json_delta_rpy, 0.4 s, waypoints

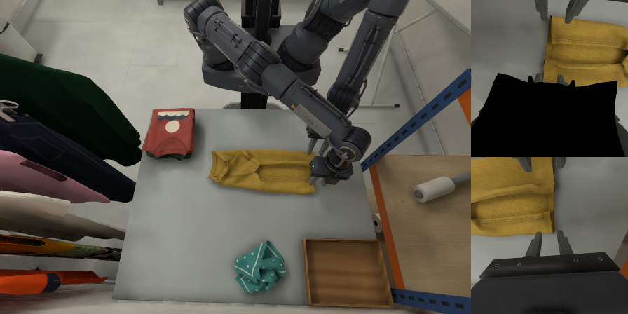R 560 185 61, 10 -11 -99, 6 99 -11, 31. L 443 192 54, 33 -11 -94, -5 -99 10, 31. Base. Camera 829 -65 817, -42 -3 -91, -3 100 -2

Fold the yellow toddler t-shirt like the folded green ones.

{"right": {"position": {"x": 0.5, "y": -5.5, "z": -45.6}, "rotation": {"roll": 0.0, "pitch": 0.2, "yaw": -0.3}}, "left": {"position": {"x": 0.4, "y": -1.3, "z": -35.9}, "rotation": {"roll": -0.4, "pitch": -0.3, "yaw": -0.6}}, "base": {"forward": 0.0, "left": 0.2, "turn_left": 0.0}}
